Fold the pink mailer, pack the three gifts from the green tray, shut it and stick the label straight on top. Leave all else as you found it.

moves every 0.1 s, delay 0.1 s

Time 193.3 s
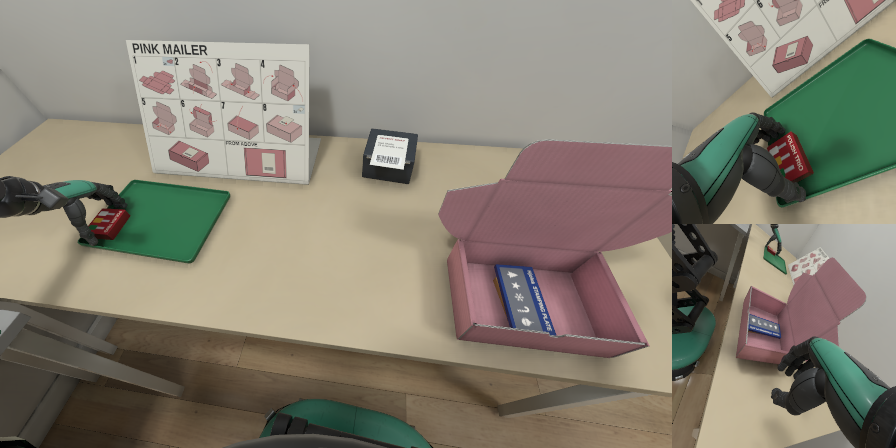C553 R633591285493600505416491554027t515526624i521568625m504568625r488569621l473571609e627525200 L371621347500600500492500400088t515505624i521403626m504402626r487401622l472402606e376532250 E512545

Lt500494500i500504500m500504500r500504500l500503501
Lt500494501i500504500m500504500r500504500
Lt500494500i500504500m500504500r500504500l500504502
Lt500495500i500504500m500505500r500504500l500509502
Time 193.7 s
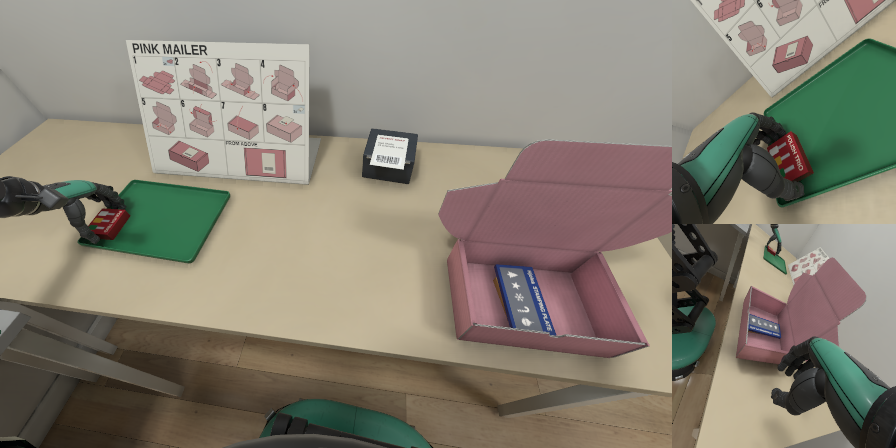C553 R633591285493600505416491554027t515526624i521568625m504568625r488569621l473571609e627525200 L371621347500600500492500400077t515499625i521408626m504407626r487406622l472405607e376532250 E512545

L500500500i500504500m500505500r500505500l500511502
Lt500496500i500504500m500505500r500505500
Lt500495500i500505500m500505500r500505500l500506500
Lt501500500i500499500m500500499r500505500l500503500
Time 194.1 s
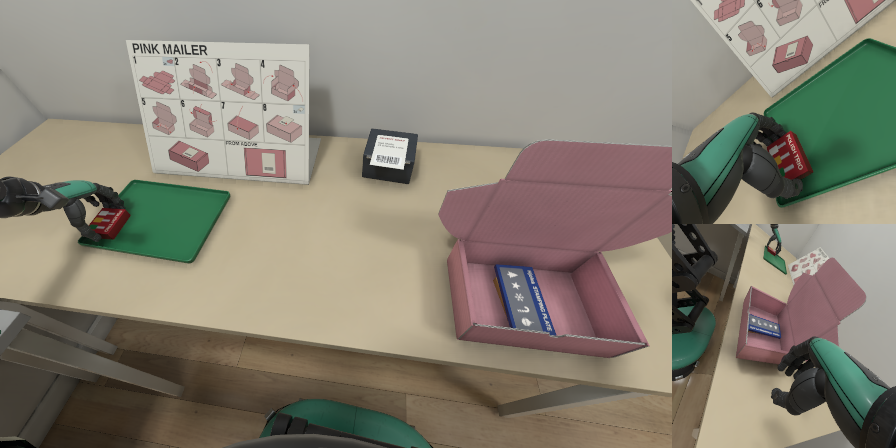C553 R633591285493600505416491554027t515526624i521568625m504568625r488569621l473571609e627525200 L371621347500600501492501400068t515495624i521412625m504412626r487412622l472417609e376532250 E512545

Lt500494500i500502500m500501499l500497500
Lt500488500i500504500m500502500r500501500
Lt500484500i500507500m500503500r500502500
Li500507500m500504500
Lt500485499i500509500m500505499l500502500
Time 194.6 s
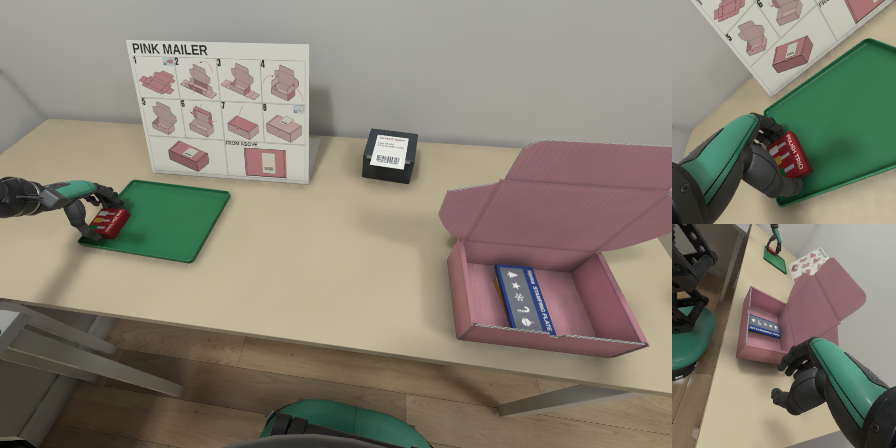C553 R633591285493600505416491554027t515526624i521568625m504568625r488569621l473571609e627525200 L371621347500600500492500400066t516493625i521413625m504412625r487413622l472414609e376532250 E512545

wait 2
L500485500m500505500
L502470500500501500500
L512458497500504500500
L525456492500507500500
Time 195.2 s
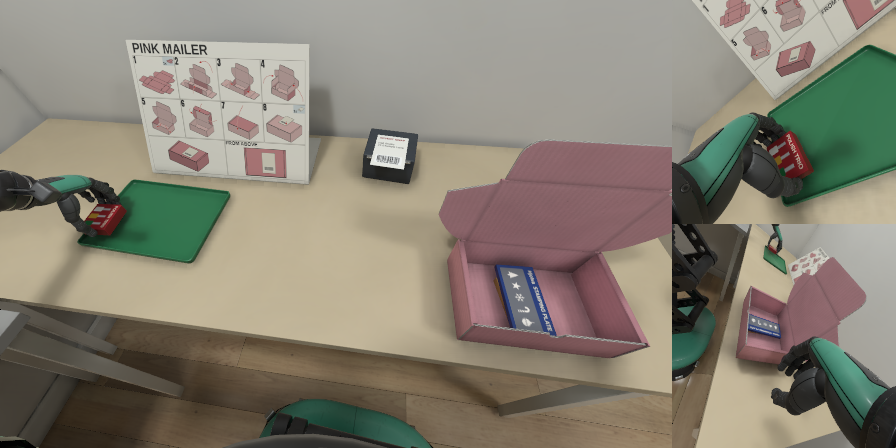C553 R633591285493600505416491554027t515526624i521568625m504568625r488569621l473571609e628525200 L371616347500600501492501400065t516493624i521413625m504413625r487413622l473417609e376531248 E512545

L532454490500509500500
L535456490500510500500e500493481
L541468489500513499500e500497485
L549483486500515499500e500500489
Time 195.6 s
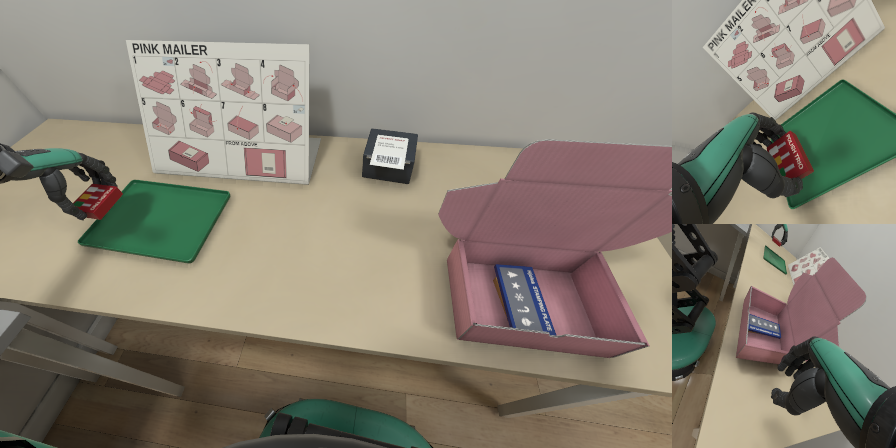C553 R633591285493600505416491554027t515526624i521568625m504568625r488569621l473571609e627525200 L383598344500600501480501402065t516493624i521413625m504413625r487413622l473417609e375526240 E512545

L554492485500516499500
L555498484499516500500
L556500484499516500500
L557500484499516499500
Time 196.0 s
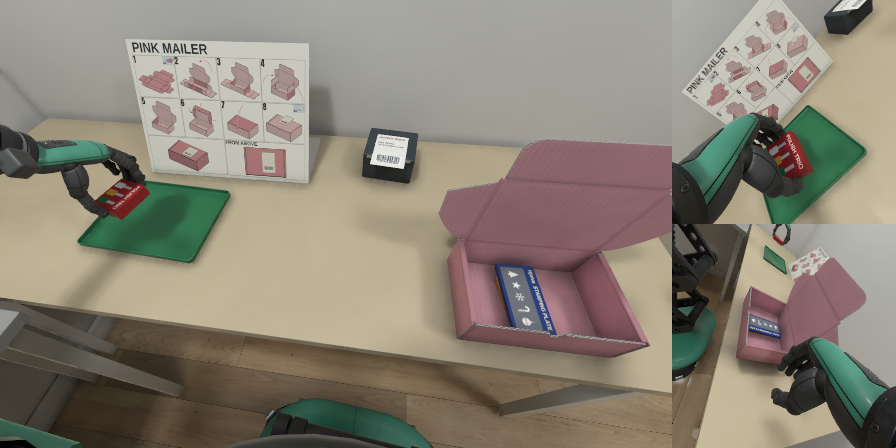C553 R633591285493600505416491554027t515526624i521568625m504568625r488569621l473571609e628525200 L404593338500600501460501408065t516493624i521413625m504413625r487413622l473417609e375526237 E512545

L556500484500516499500
L556499484500517499500
L556500484500517499500
L556499484500516499500
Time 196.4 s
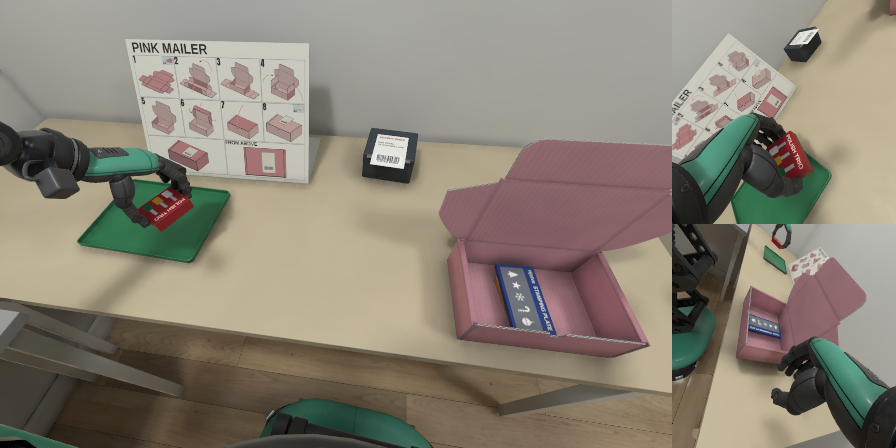C553 R633591285493600505416491554027t515526624i521568625m504568625r488569621l473571609e627525200 L427593332500600500440501420065t516493624i521413625m504413625r487413622l473417609e375526240 E512545

L556499484500516500500
L556499484500516500500
L555499484500516500500
L555500484499517500500
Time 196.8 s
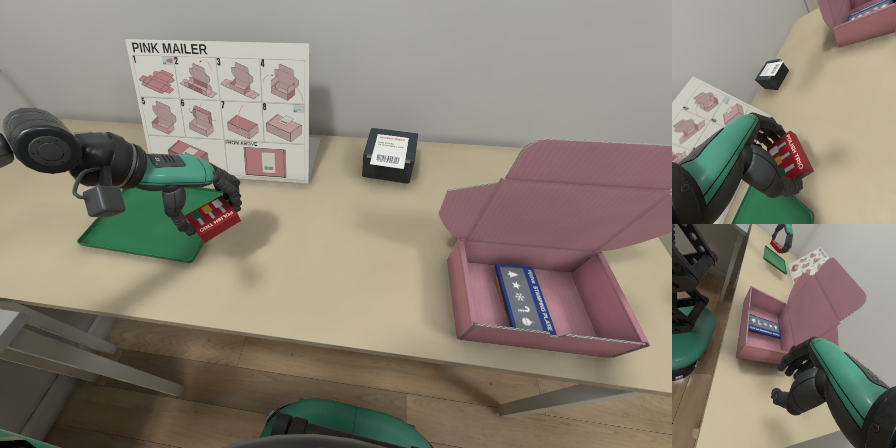C553 R633591285493600505416491554027t515526624i521568625m504568625r488569621l473571609e627525200 L450593326500600500423501436065t516493624i521413625m504413625r487413622l473417609e376529249 E512545

L555499484500517500500
L556499484500516499500
L556499484500516499500
L556500483500516499500e524519545
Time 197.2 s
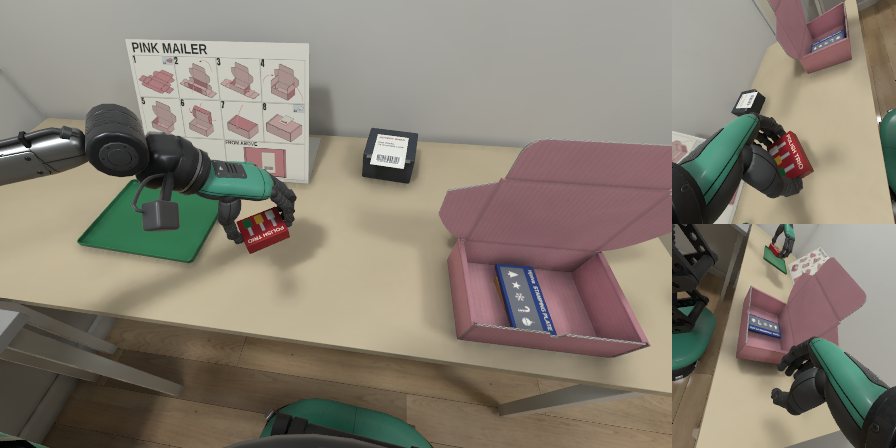C553 R633591285493600505416491554027t515526624i521568625m504568625r488569621l473571609e627525200 L473593319500600500410500455065t516493624i521413625m504413625r487413622l473417609e380537265 E512545

L555500484500516500500e529516546
L555499484500516500500e533515545
L555499484500516499500e539515543
L555499484500516499500
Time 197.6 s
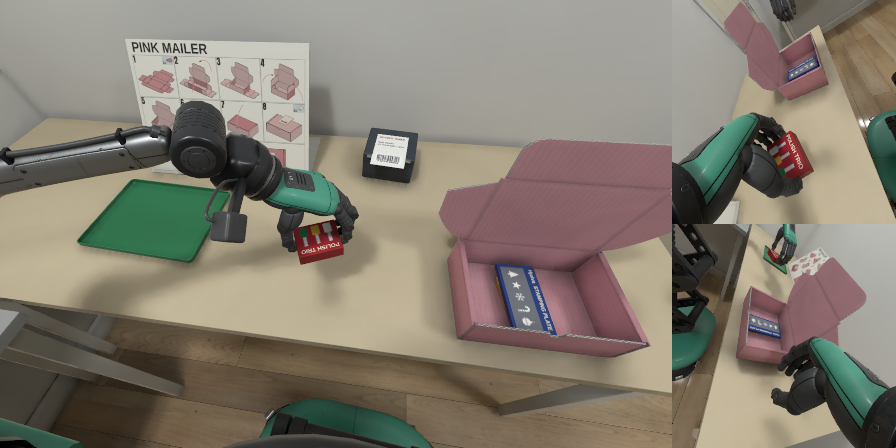C553 R633591285493600505416491554027t515526624i521568625m504568625r488569621l473571609e627525200 L496593313500600500403500477065t516493624i521413625m504413625r487413622l473417609e392544284 E512545

L555499484500516500500
L556498485500514500500
L556499488500509499500
L557499491e554505523
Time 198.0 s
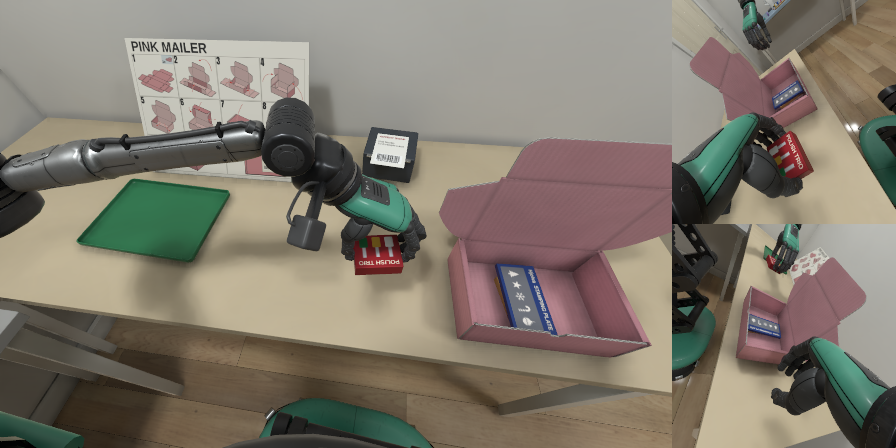C553 R633590285493600505416491554027t515526624i521568625m504568625r488569621l473571609e627525200 L518593306499600499400499499065t516493624i521413625m504413625r487413622l473417609e411550300 E512545

L557499492e555502519
L557499492
L557500492
L557499493
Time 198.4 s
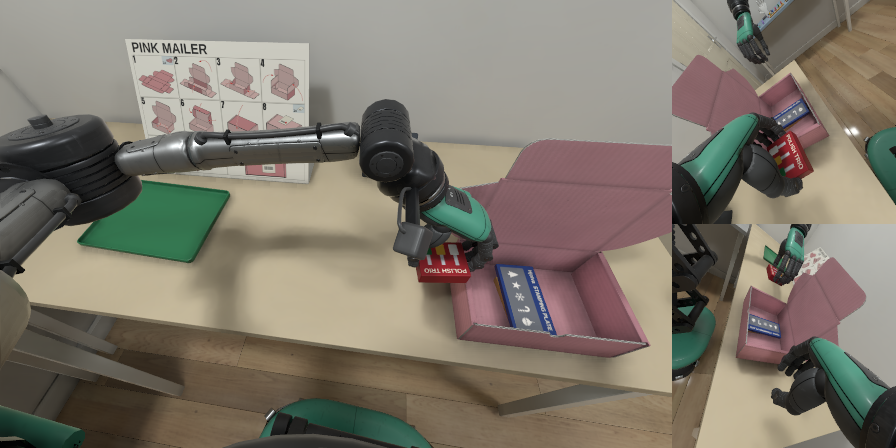C553 R633591285493600505416491554027t515526624i521568625m504568625r488569621l473571609e627525200 L542593303499600499400499503065t516493624i521413625m504413625r487413622l473417609e434551308 E512545

L557500494
L557501496
L557502496t499485499r501503500e555496492
L554503497e551490490
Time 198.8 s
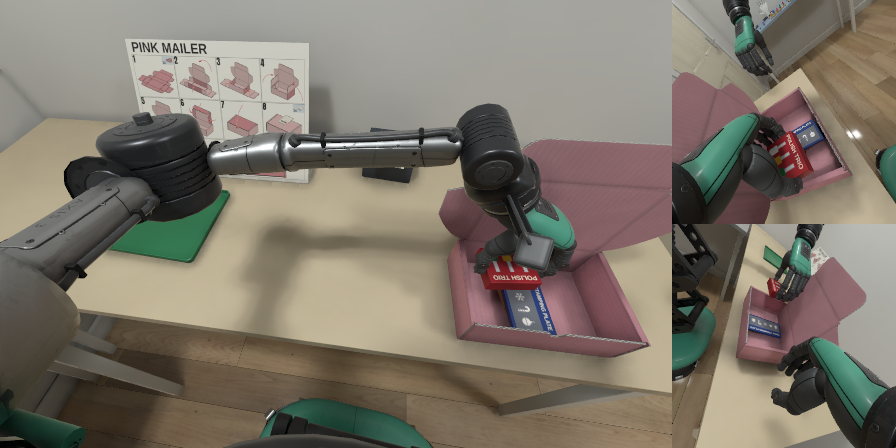C553 R633591285493600505416491554027t515526624i521568625m504568625r488569621l473571609e627525200 L565593301499600499400499503065t516493624i521413625m504413625r487413622l473417609e458552309 E512545

L535502498e532491493
hold
L500499502
hold
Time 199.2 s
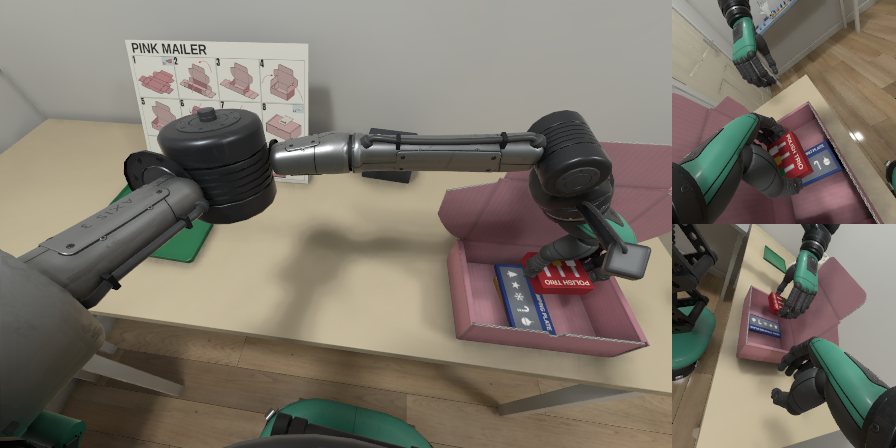C553 R633591285492600505416491554027t515526624i521568625m504568625r488569621l473571609e627525200 L580595300499600499400499503065t515494624i521413625m504413625r488413622l473417609e472549306 E512545

L500502501
L503518499
L505535497
L504542497
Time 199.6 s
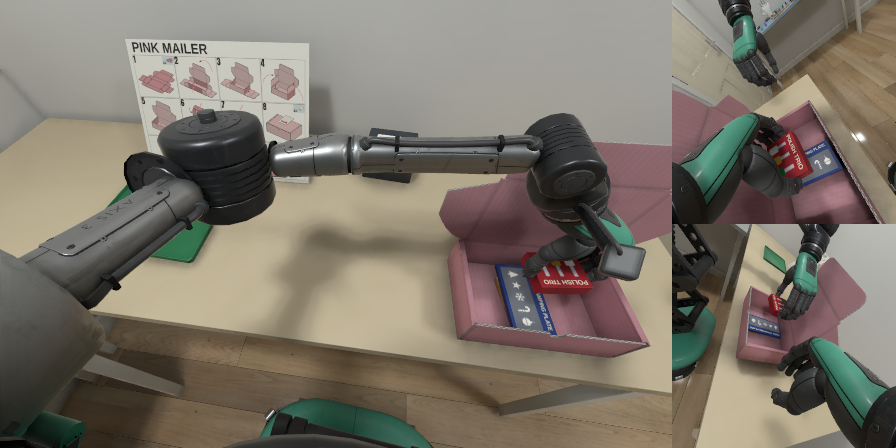C553 R633591285493600505416491554027t515526624i521568625m504568625r488569621l473571609e627525200 L581597300500600500400500502065t515494624i521413625m504413625r488413622l473417609e472551306 E512545

L501539499
L500531500
L500523500
L500512499e501503499
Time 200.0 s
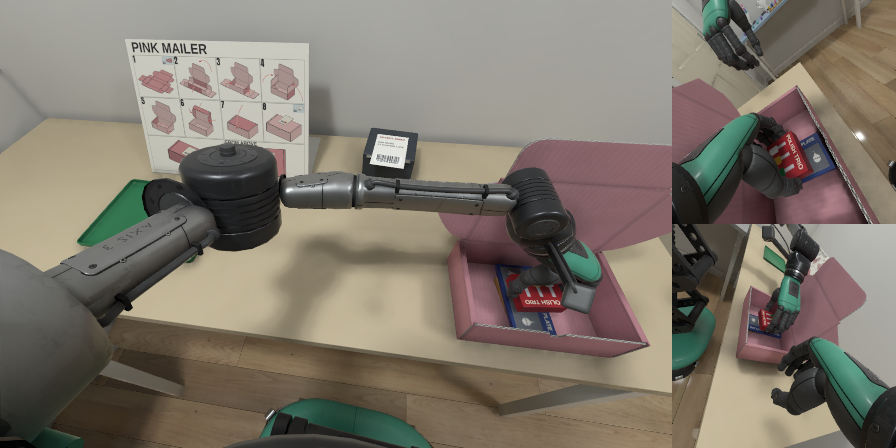C553 R633591285493600505416491554027t515526624i521568625m504568625r488569621l473571609e627525200 L581613299500600499400500502065t515494624i521413625m504413625r488413622l473417609e473558303 E512545

hold
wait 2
L500501500t500492500i500504500m500502500r500501500
Lt500501500i500501500m500501500r500501500
Li500499500m500499500r500499500l500499500
